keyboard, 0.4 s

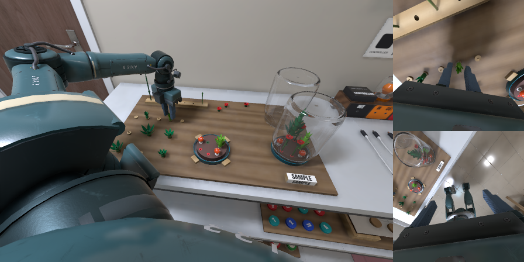R 334 23 116, 0 100 0, 68 0 -73, 110. L -109 428 539, 1 100 0, 77 -1 -64, 29. Base. Head 47 44. Camera 1296, 0 70 72, 100 0 0

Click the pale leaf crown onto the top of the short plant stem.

L> f5
